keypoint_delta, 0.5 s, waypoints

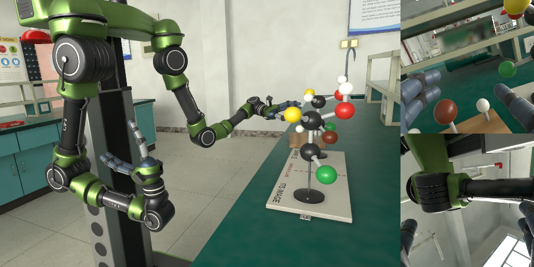R -241 174 689, -64 -73 25, -68 68 27, 126, tips 0 -75 146, 12 74 147, -12 74 147. L 432 205 1172, 85 -6 -53, -46 40 -79, 68, tips 0 43 145, 12 -42 147, -12 -42 146. Base. Camera 1197, -2 23 97, 100 7 0

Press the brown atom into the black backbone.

R500500499499500502500501501 L562526527520512517511519536t500500500i500500500m500500500 B500500501
